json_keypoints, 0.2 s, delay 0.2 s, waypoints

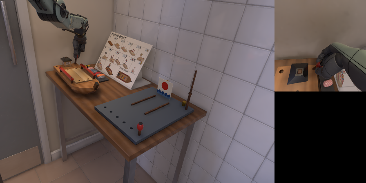R 350 677 949, -17 -10 -98, 25 96 -14, 19, tips 19 37 148, 31 75 150, 7 75 150, -13 51 69. Base. Camera 230 -644 1372, 38 80 -46, 92 -37 10
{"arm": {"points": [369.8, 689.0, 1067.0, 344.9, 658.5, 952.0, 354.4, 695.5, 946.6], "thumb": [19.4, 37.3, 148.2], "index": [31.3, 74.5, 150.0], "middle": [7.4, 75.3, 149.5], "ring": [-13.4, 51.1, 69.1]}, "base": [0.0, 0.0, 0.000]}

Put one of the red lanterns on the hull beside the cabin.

{"arm": {"points": [372.2, 690.1, 1066.0, 349.1, 666.9, 949.9, 355.0, 689.7, 946.6], "thumb": [20.7, 42.4, 147.6], "index": [29.9, 70.5, 148.9], "middle": [7.8, 73.4, 148.8]}, "base": [-0.4, 0.0, 0.000]}
